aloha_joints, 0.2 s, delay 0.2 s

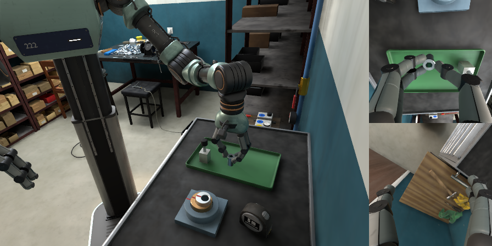R joints 61 -20 53 -10 -115 -77, 642 -54 259, 0 0 -100, 0 100 0, 126, tips 0 -75 146, 12 74 147, -12 74 147. L joints 24 33 80 31 -105 40, 518 462 99, 0 0 -100, -70 -71 0, 13, tips 0 15 145, 12 -15 146, -12 -14 146. Torso joints 920. Base. Camera 1017 240 538, -84 16 -51, 23 97 -8
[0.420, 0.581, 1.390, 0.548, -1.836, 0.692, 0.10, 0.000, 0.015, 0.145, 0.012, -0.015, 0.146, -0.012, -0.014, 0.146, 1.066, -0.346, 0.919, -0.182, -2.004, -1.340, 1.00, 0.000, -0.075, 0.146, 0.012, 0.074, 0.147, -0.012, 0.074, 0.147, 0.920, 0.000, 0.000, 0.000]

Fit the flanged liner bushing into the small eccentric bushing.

[0.617, 0.347, 1.238, 0.295, -1.870, 0.677, 0.00, 0.000, 0.001, 0.139, 0.012, -0.003, 0.141, -0.012, -0.004, 0.142, 1.064, -0.348, 0.924, -0.184, -2.007, -1.340, 1.00, 0.000, -0.075, 0.146, 0.012, 0.074, 0.147, -0.012, 0.074, 0.147, 0.920, 0.000, 0.000, 0.000]
